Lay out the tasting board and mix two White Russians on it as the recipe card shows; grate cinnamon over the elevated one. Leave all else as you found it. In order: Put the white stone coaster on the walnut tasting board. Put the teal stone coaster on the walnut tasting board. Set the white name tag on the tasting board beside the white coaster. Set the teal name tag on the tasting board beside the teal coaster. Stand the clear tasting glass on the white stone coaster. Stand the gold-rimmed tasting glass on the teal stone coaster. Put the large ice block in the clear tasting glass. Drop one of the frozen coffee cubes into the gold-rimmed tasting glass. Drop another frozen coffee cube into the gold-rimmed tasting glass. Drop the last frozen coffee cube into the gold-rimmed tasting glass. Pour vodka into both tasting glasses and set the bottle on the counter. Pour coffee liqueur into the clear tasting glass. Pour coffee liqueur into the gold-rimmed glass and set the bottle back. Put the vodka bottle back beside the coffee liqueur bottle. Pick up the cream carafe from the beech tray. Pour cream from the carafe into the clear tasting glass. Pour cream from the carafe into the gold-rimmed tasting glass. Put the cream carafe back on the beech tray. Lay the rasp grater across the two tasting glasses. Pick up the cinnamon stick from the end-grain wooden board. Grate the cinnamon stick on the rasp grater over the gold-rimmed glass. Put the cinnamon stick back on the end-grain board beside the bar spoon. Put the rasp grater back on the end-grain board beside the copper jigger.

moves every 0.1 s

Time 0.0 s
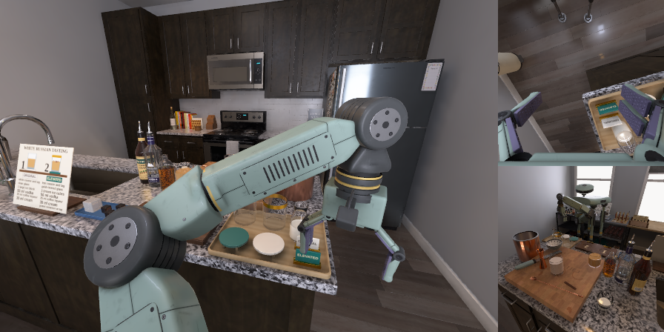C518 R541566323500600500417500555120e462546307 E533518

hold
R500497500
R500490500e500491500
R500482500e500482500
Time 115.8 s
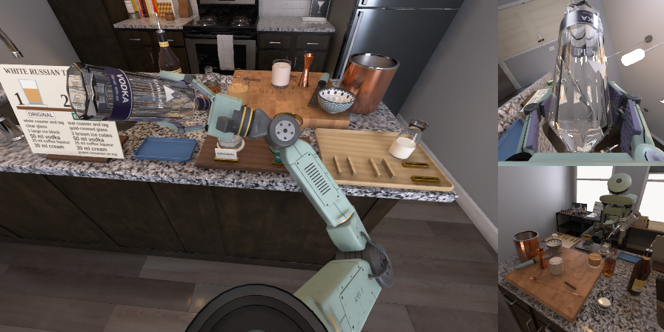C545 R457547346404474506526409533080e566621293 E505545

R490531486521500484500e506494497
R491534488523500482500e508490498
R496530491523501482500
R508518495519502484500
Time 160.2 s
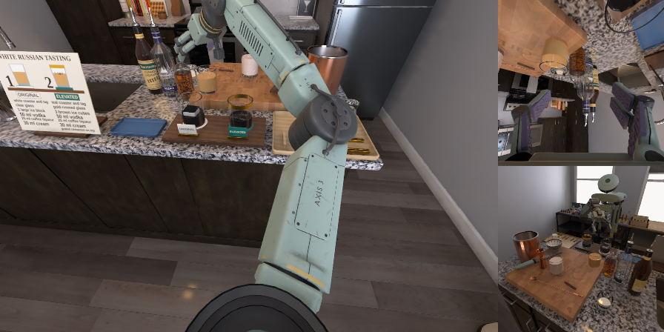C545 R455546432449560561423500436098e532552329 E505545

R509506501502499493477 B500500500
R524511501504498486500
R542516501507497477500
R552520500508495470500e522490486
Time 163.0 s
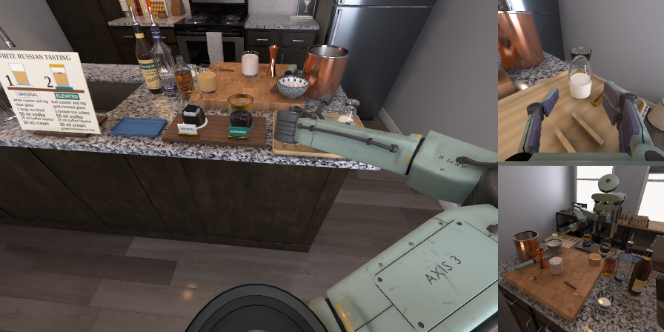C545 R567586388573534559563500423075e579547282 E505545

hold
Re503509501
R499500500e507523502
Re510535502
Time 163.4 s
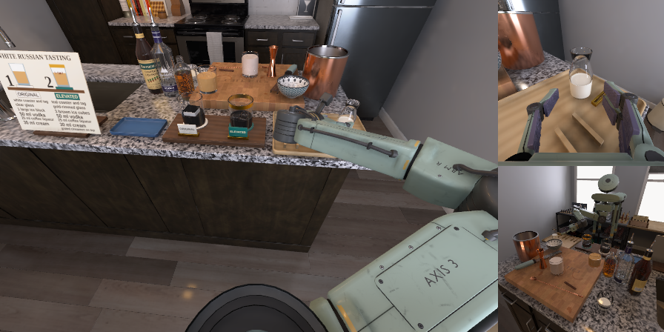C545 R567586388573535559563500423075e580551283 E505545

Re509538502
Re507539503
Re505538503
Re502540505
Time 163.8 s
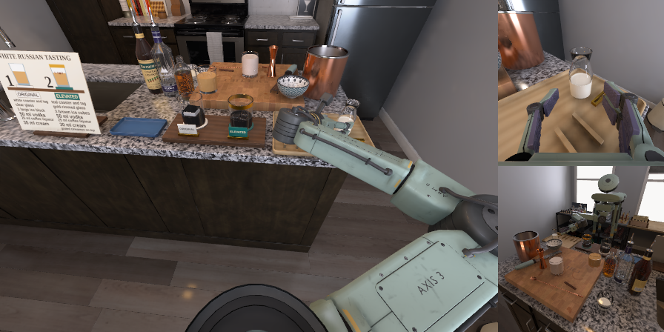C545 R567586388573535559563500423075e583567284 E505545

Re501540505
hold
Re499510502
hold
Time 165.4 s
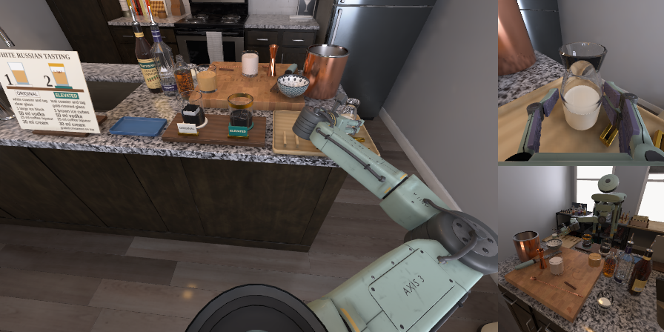C545 R583593401573534560564500423075e583581286 E505545

R503501502
hold
hold
R500500500500500500469
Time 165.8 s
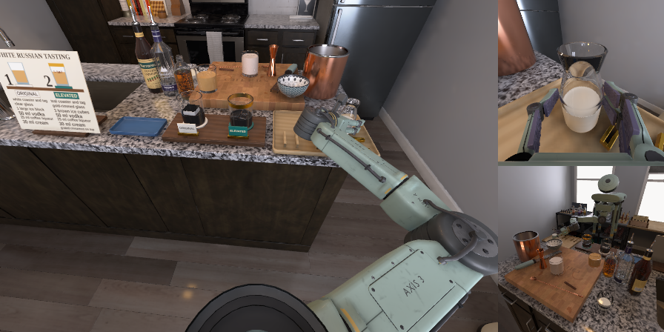C545 R584593402572534560564500423075e583581286 E505545

hold
hold
hold
hold
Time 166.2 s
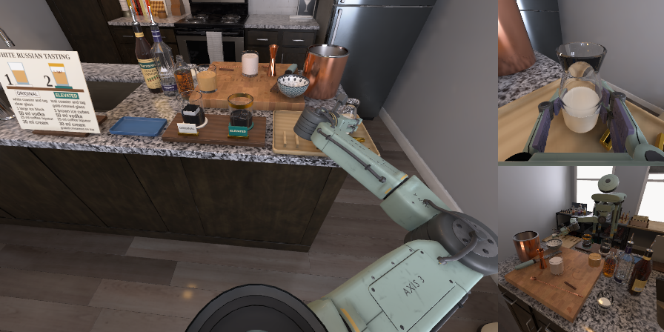C545 R584593402572534560564500423054e583581286 E505545

hold
hold
hold
R500498500
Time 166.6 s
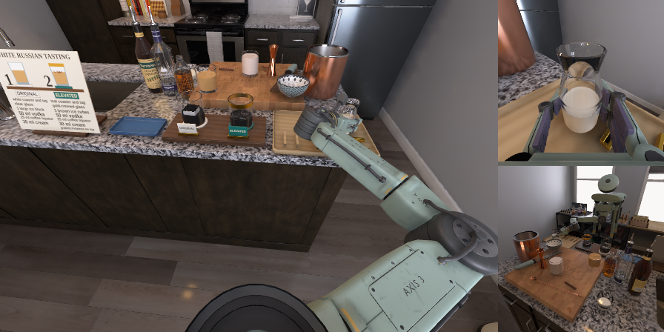C545 R584593402572534560564500423054e583581286 E505545

R500494500
R497486501
R493478501
R487472501
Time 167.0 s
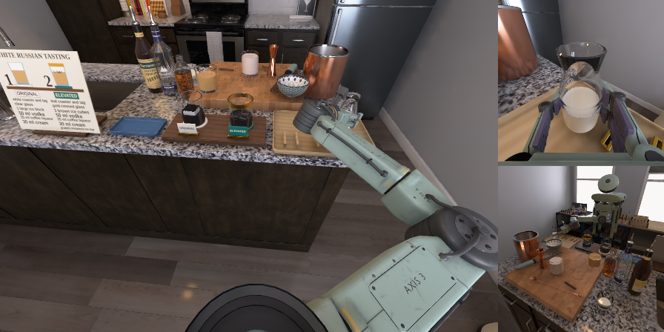C545 R582587402572534560564500423054e582578287 E505545

R481470501
R475467502
R470467502500499500500
R464466503500498500500
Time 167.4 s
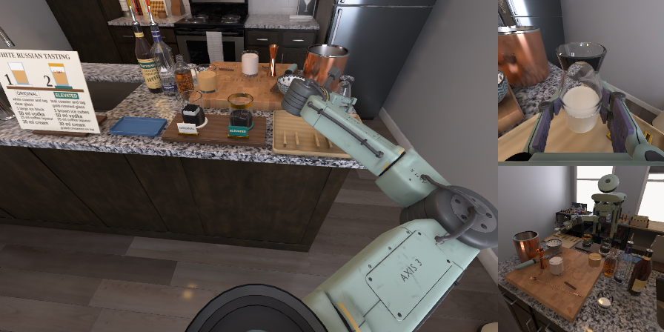C545 R571574403572534561565500424054e579572292 E505545

R459467504500496500500
R454469504500494500500e486478518
R450472504500492500500
R448475505500491500500
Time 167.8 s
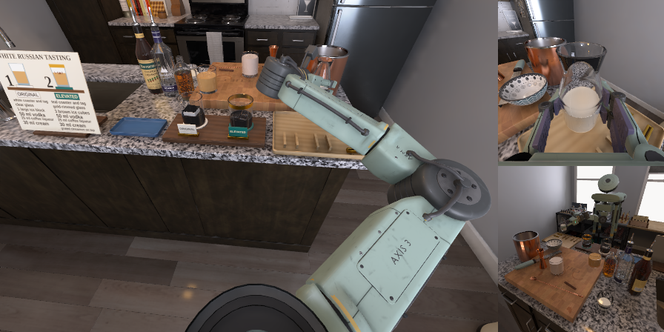C545 R554563404567534566570500429054e574564300 E505545

R447480505500489500500
R445483506500488500500
R445485505500488500500
R444487505500488500500
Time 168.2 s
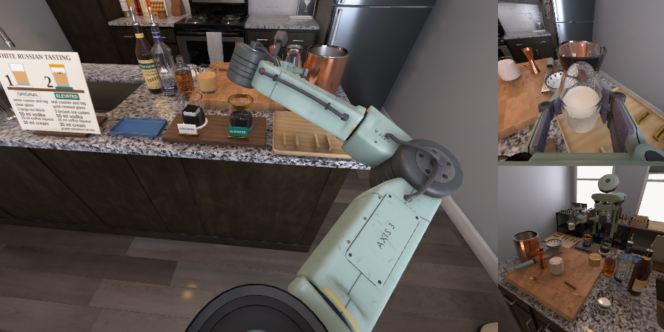C545 R529555407554535577582500443054e567560307 E505545

R443490505501487500500
R443493505501487500500
R442495505501488501500
R442496505501489504500
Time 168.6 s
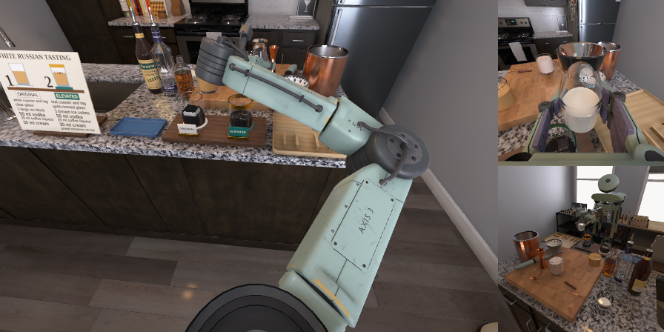C545 R504552409539534585591501458054e558558315 E505545

R442498505502489506500e478501518
R443501505503489508500e478504517
R442503505504490510500e476508518
R442504505504491511500e473511519
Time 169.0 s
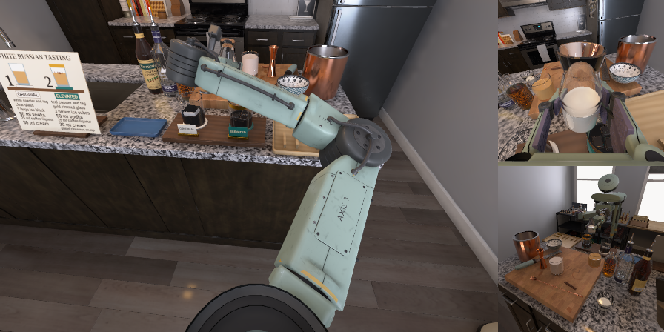C545 R483553411524534591595512471054e548560323 E505545

R443505505503493511500e472510518
R443506504503494511500
R444507504503495511500
R443509504503496511500
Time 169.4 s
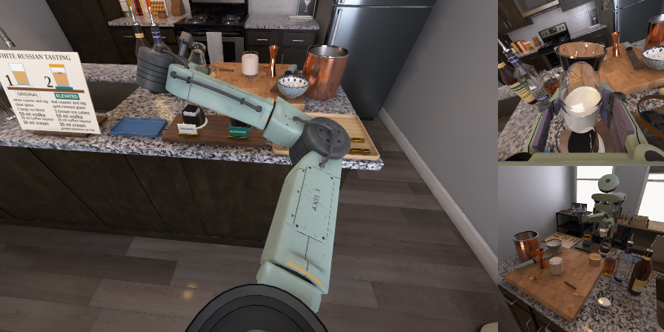C545 R456556413509533594593531480054e535564331 E505545

R444510504503497510500
R445512504502498510500
R445513504502499511500
R451511503502499510500
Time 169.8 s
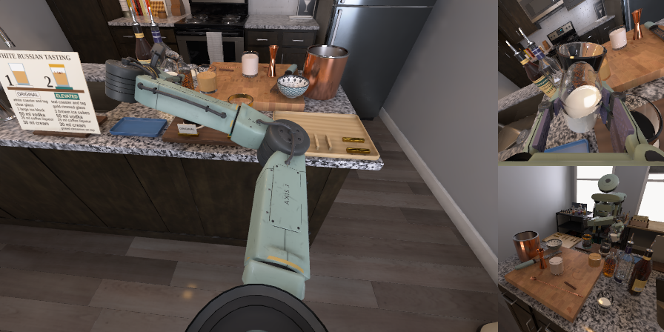C545 R432561415502531595588545483054e517569336 E505545

R462509502502499507500
R479505501501500504500
R491502500
hold
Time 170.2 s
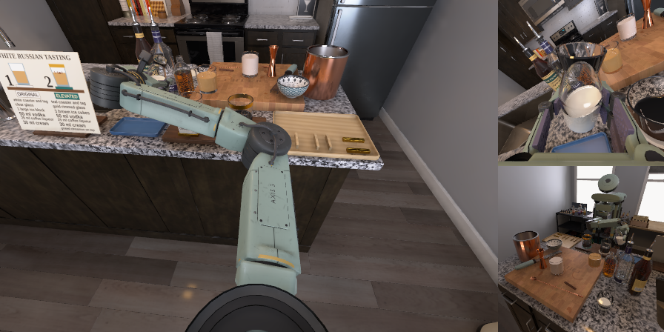C545 R424563415501530595585550484054e508571338 E505545

R501499500
hold
hold
R500500500501500504500e502501500
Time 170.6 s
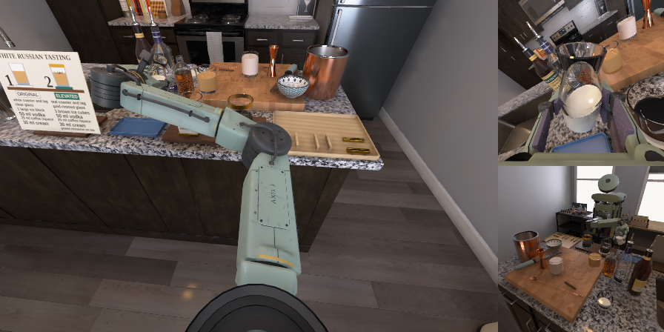C545 R424563415500530595585550484054e509571338 E505545

R499500500502500509500e504506500
R498501501503500515500
R498501500504500520500
R499502500504500522500
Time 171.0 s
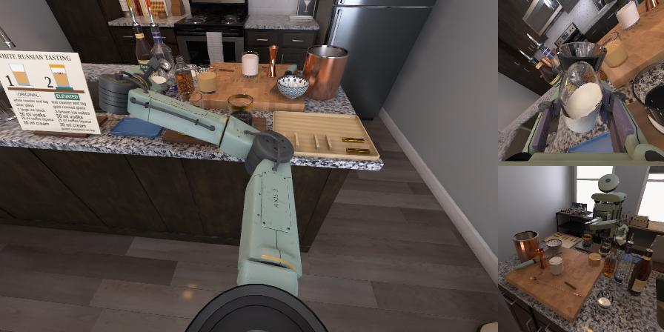C545 R424564416494525597571570487054e511577338 E505545

R500501500505500523500
R500500500505500522500
R501500500504500522500
R502502499504500519500
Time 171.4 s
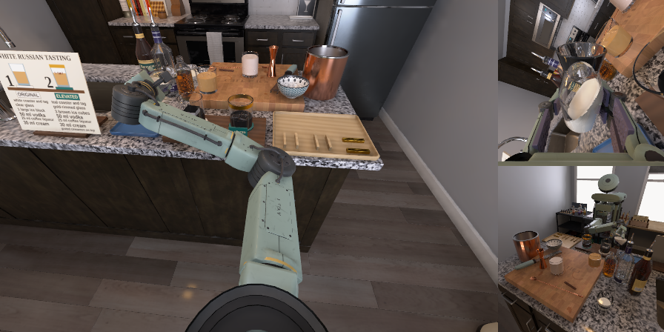C545 R424564416487516598545589491054e513588337 E505545

R503504499504500517500
R503506499503500515500
R503506500502500513500e505517496
R502505499502500510500
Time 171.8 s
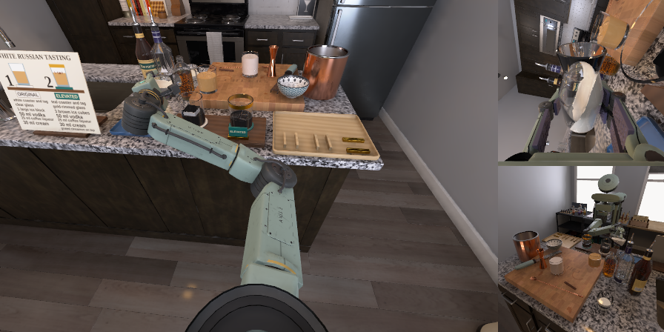C545 R425566415485509598525597495054e515597335 E505545

R502503500502500507500
R501501500
R501500500500500502500
R500499499
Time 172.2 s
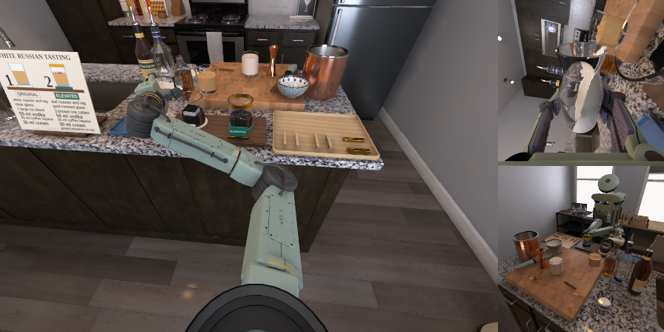C545 R426567415484507599520598496054e515600334 E505545

R500499499500500501500
R500498500
R500498500500500501500
hold
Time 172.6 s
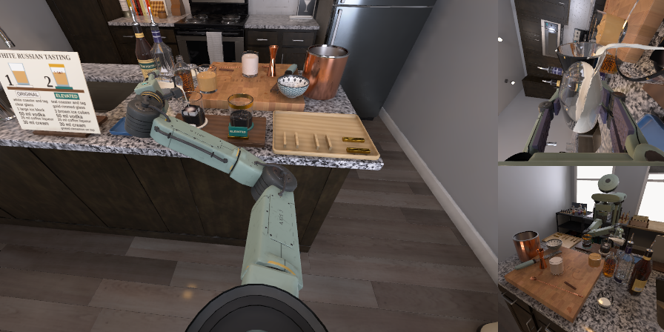C545 R426567415484507599519598496054e515600334 E505545

R500499500501500502500
R500499500
R500499500500500502500
R500498499
